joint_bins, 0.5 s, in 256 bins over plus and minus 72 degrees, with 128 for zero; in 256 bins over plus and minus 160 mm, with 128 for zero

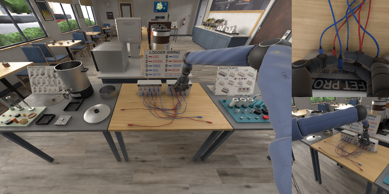R joints 103 31 -124 68 -63 16 39, 990 -351 87, 11 0 -99, -1 100 0, 12, tips 0 -18 158, 15 16 160, -15 16 159. Torso joints 685. Base. Camera 144 -6 710, 77 0 -64, 0 -100 0

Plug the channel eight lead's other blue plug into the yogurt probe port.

132 132 130 136 125 126 131 39 128 127 128 128 128 128 128 131 128 128 128 128 128
